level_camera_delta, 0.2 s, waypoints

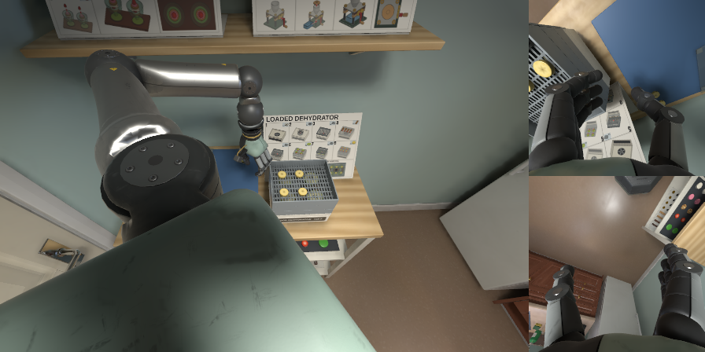R 514 322 -73, 0 100 0, -53 0 85, 126, tips 0 -75 145, 23 74 147, 0 74 147, -23 74 147. L -39 571 493, 1 100 1, -83 0 56, 42, tips 0 31 145, 23 -29 147, 0 -29 146, -23 -29 147. Base. Head 58 52. Camera 781, 0 79 61, 100 0 0

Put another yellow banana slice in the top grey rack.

R499500500 L456521520500497501499t500500500i500500500m500500500r500500500 B500500500
